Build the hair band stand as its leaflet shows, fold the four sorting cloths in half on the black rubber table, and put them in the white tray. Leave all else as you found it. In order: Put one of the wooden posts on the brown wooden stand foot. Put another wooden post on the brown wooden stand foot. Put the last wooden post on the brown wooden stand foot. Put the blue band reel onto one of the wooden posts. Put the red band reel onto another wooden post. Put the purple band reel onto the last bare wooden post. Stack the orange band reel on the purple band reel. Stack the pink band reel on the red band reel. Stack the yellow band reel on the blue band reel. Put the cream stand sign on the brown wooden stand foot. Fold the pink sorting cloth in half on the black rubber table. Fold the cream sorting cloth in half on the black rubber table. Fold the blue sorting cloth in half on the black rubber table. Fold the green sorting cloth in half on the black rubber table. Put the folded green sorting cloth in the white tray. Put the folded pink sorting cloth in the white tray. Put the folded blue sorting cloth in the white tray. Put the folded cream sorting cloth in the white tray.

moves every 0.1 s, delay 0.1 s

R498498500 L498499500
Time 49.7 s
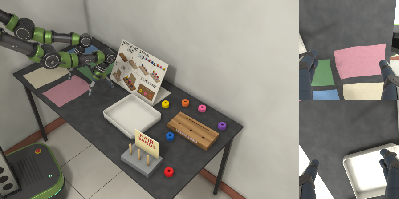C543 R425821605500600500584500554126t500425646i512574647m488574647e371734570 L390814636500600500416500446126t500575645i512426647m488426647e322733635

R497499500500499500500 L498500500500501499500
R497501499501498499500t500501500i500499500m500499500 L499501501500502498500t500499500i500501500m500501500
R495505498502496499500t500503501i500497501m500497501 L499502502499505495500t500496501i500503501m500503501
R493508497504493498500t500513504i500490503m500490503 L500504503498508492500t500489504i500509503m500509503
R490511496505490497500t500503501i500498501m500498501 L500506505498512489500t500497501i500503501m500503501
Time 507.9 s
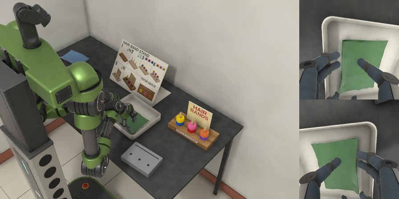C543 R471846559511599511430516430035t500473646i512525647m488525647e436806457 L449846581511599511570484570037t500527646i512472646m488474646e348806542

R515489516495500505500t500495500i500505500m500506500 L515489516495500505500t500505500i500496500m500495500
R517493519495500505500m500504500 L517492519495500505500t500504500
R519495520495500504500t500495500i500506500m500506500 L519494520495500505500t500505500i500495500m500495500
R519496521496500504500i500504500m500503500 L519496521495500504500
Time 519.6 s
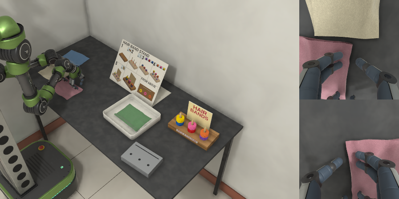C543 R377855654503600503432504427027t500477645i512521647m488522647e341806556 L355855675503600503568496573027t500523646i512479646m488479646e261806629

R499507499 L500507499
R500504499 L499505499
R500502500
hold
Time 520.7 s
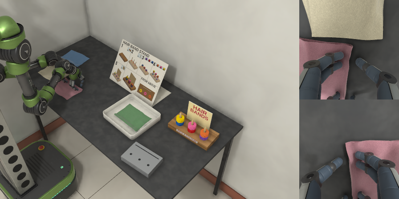C543 R377857654503600503432504427026t500477645i512521646m488521646e341806556 L355857675503600503568496573026t500523646i512480646m488479646e261806629

R497500496i500502500 L497500496m500499501
R497500496i500503500m500501501 L497500496i500496501
R497500497 L497500496
R497500497i500503501 L497501497i500496501
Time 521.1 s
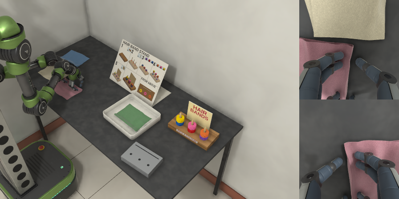C543 R376857653503600503432504427026t500477645i512520646m488521646e341806555 L354857674503600503568496573026t500523646i512480646m488480647e260806629

R497500497i500503501 L497501497
R497500497m500502501 L497501497i500496501m500497500
R497500496 L496501496
R497500496
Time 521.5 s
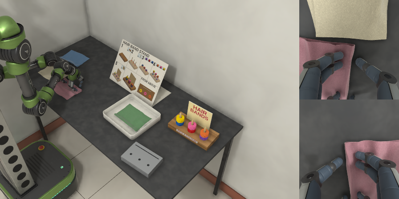C543 R376857652503600503432504427026t500477645i512521646m488520646e340806554 L353857673503600503568496573026t500523646i512479646m488480647e259806628

R497500496m500503501 L496500497
R497500497i500502501 L497500497i500495501
R497500497 L497500497m500498501
R497500497m500503501 L497500497
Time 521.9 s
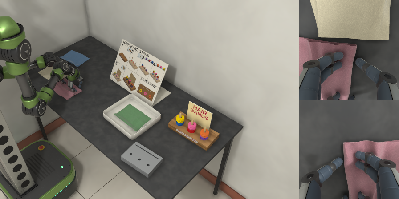C543 R375857651503600503432504427027t500477645i512522646m488521646e340806553 L352857672503600503568496573027t500523646i512479646m488478646e258806628

R497500497i500502501 L497501497
Rm500503501
L498501498m500499500
hold
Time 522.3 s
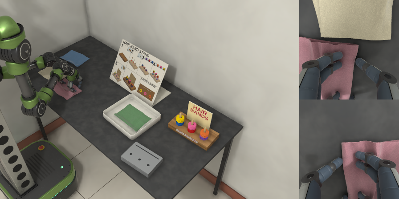C543 R374857651503600503432504427027t500477645i512522647m488521647e340806552 L352857672503600503568496573028t500523646i512478646m488478647e257806628

R499501499
hold
Rm500503501 Lm500499501
hold
R499501500498500501500 L499500500499500501500
R500501500496500503500 L500500501497500503500i500497502
R501501501493500506500 L501500502494500506500
R501500502492500508500m500504500 L502501502492500508500i500498501
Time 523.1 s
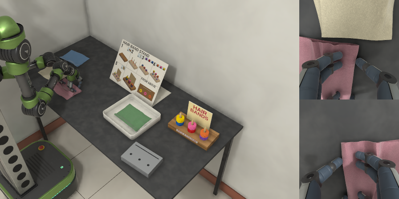C543 R374857650502600502432502427027t500477645i512521647m488521647e340806553 L352857671502600502568497573028t500523646i512477647m488479647e258806628

R501500502492500508500 L501501502492500508500m500499500
R501500502493500506500 L501500501493500506500i500499500m500500499
Ri500499500m500499500 L500500501495500504500i500501500
Rm500497500 Li500502499
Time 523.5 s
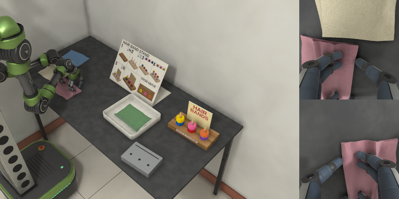C543 R374857651494600493432491427028t500478645i512523647m488524647e342806559 L352857672494600494568509573028t500522645i512476648m488478647e264806630

R499501499499500501500t500499501
L499501499
Rt500498501
Lt500501500
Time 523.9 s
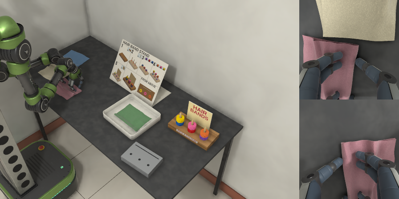C543 R374857651492599491432488427027t500478645i512522647m488522647e342806561 L352857672492599491567512573027t500522645i512478647m488478646e265806631

Rt500500501i500498499m500499499 Lt500499500i500502500m500502500
Rt500504499i500495499m500496499 Lt500496499i500504499m500503499
Rt500509497i500492497m500493498 L498501498t500490497i500508498m500507498
R498502498500500500500t500514495i500489497m500489497 L498501498501500500500t500484494i500511496m500511496
R498501498501500499500t500514495i500489497m500489497 L498501498501500499500t500486495i500510497m500510497
R498499498t500513494i500489496m500489496 L498500498t500489496i500509497m500509498
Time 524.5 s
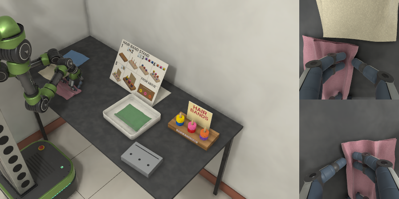C543 R374858651492599491432488427008t500488642i512513644m488514644e342806561 L352857672492599492567512573007t500511641i512487644m488486644e265806631

R498499498t500510496i500491497m500491497 L498500498501500499500t500507505i500497503m500496503
R498500498501500499500t500507498i500493498m500493498 L498499498501500499500t500506504i500496503m500496503
R498500498 L498500498501500499500t500498500i500502500m500502500
R498500498501500499500t500506498i500493498m500494498 L499499498501500499500t500486494i500511496m500511496
